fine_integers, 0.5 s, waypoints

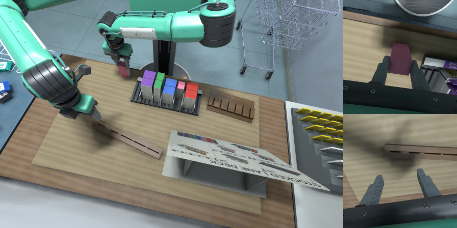R 671 -241 197, -1 1 -100, 17 99 1, 63. L 364 -188 99, -1 0 -100, 16 99 0, 38. Base. Camera 876 19 728, -39 5 -92, -3 100 7
67109,-24054,19748,-2619,-31237,-94,6332,36375,-18840,9872,-2521,-31251,-9,3790,0,0,0

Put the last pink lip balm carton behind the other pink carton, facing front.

67134,-24021,19747,-2637,-31240,-37,6332,36389,-18811,11936,-2543,-31240,-59,3551,-29,28,-4
